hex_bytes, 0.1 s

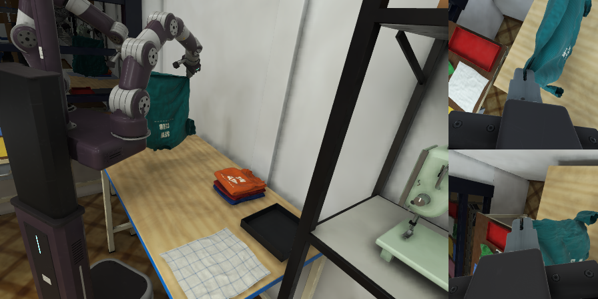R -161 232 1440, -13 69 71, 72 56 -40, 3. L -392 226 1257, 9 77 63, 74 38 -56, 3. Base. Camera 711, 5 41 91, 99 -11 0

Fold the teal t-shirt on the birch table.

7F978D883800800800FD07ED769864800800800FD0800800800
